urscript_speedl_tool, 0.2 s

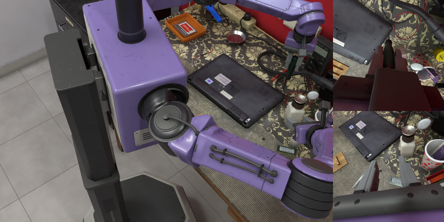R 405 918 696, -9 58 81, 99 0 11, 42. L 440 909 942, 0 100 0, 90 0 -43, 23. Base. Camera 1096, 0 78 63, 100 1 0

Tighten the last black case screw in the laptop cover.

speedl(in_tool([0.000, 0.000, 0.000, 0.00, 0.00, 0.00]), a=5) # right
rq_move(142) # right
speedl(in_tool([-0.069, -0.058, -0.007, -0.02, 0.00, -2.04]), a=5) # left
rq_move(255) # left
set_base([0.000, 0.000, 0.00])
